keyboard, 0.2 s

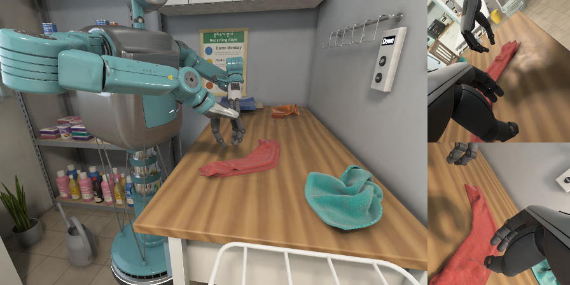R 41 234 615, 13 99 5, 91 -14 38, 19, tips 15 30 124, 21 64 125, 4 64 126. L 73 220 850, 0 100 0, -3 0 100, 49, tips 16 -15 124, 21 -79 125, 4 -79 125. Base. Camera 1163, -1 36 93, 100 2 0

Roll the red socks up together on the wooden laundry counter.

R> a2 r1 i1 l1 x1 L> x1
